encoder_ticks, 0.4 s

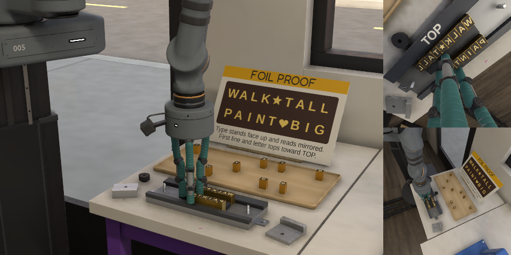R joints -18 -21 66 124 2 -12 -69, 419 222 39, 0 1 -100, 92 39 1, 27. Torso joints 867. Camera 1333 -431 587, -77 55 -34, 58 81 -1
1842,1807,2798,3463,2070,1906,1260,27,867

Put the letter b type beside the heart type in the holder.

1843,1806,2767,3483,2065,1920,1259,31,867
